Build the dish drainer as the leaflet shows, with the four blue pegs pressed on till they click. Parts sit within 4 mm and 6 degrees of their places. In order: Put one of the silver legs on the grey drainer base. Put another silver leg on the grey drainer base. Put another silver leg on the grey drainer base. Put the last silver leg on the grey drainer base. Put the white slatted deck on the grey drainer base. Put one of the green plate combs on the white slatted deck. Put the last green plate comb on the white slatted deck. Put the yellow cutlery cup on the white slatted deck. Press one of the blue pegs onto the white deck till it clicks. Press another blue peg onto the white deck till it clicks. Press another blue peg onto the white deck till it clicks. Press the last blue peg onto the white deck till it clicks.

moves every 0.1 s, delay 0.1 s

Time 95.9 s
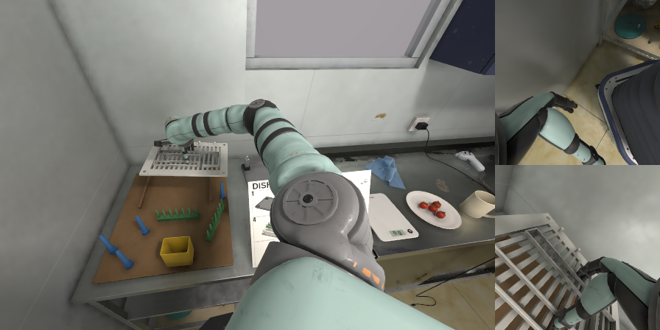C541 R443626410500600500494500600068t513498605i518578605m503580605e512557360 L447740183569572504572432489080t513510603i518411604m503410605e467629164 E441540

B479490449
B484492462
R494498497 B491496479
hold
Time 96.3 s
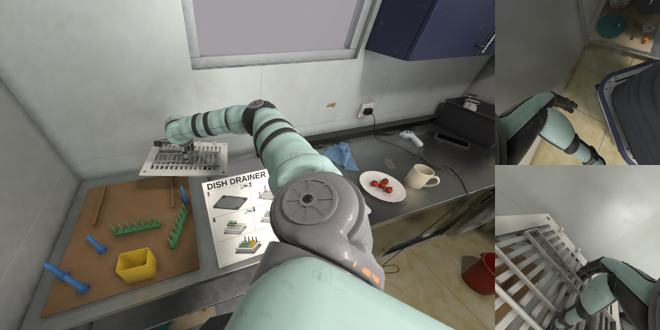C541 R441626411499600500494500600068t513498605i518578605m503580605e507557360 L444740183568573504573432489080t513510603i518411604m503410605e463629164 E441540

hold
hold
hold
hold
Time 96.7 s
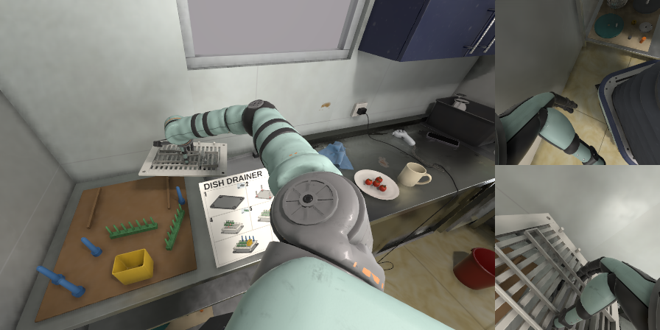C541 R442626411500600500494500600068t513498605i518578605m503580605e510558360 L446740183569572504572432489080t513510603i518411604m503410605e466629164 E441540

hold
hold
hold
R501497499
